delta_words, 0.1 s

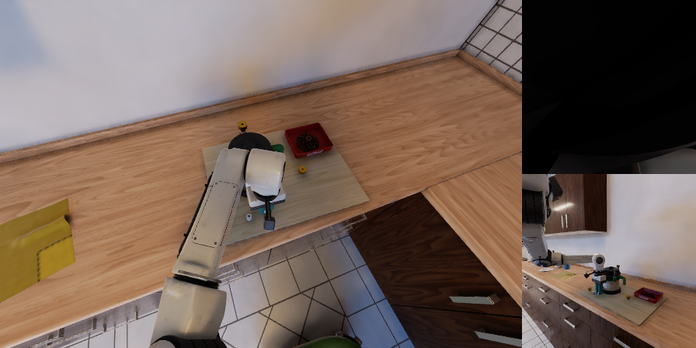R 13 562 218, 0 100 0, 97 0 25, 14. Base. Head -14 59. Camera 600, 0 86 52, 100 0 0

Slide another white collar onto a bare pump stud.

R right 2 up 49 away 7 ccw 5 close 14 B500500500 E500500
